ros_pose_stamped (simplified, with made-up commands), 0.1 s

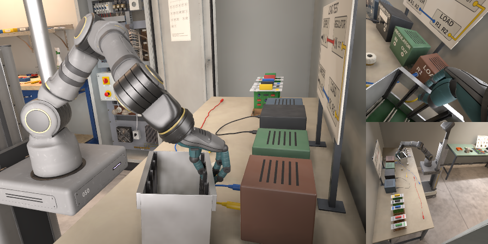R 535 -108 108, -5 16 -99, 95 31 0, 4, tips 13 30 104, 18 46 106, 2 46 105. Base. Camera 658 -573 372, -32 90 -31, 95 32 -7
pose: {position: {x: 0.5350, y: -0.1085, z: 0.1082}, orientation: {x: -0.587, y: -0.805, z: -0.050, w: 0.070}}
gripper: {position: 0.0038}
thumb: {thumb_x: 0.0127, thumb_y: 0.0298, thumb_z: 0.1044}
index: {index_x: 0.0177, index_y: 0.0459, index_z: 0.1055}
middle: {middle_x: 0.0017, middle_y: 0.0465, middle_z: 0.1048}
base: {forward: 0.0000, left: 0.0000, turn_left: 0.000}

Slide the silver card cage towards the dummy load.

pose: {position: {x: 0.5366, y: -0.1072, z: 0.1110}, orientation: {x: -0.586, y: -0.805, z: -0.052, w: 0.069}}
gripper: {position: 0.0000}
thumb: {thumb_x: 0.0189, thumb_y: 0.0712, thumb_z: 0.0777}
index: {index_x: 0.0157, index_y: 0.0176, index_z: 0.0876}
middle: {middle_x: 0.0043, middle_y: 0.0332, middle_z: 0.0970}
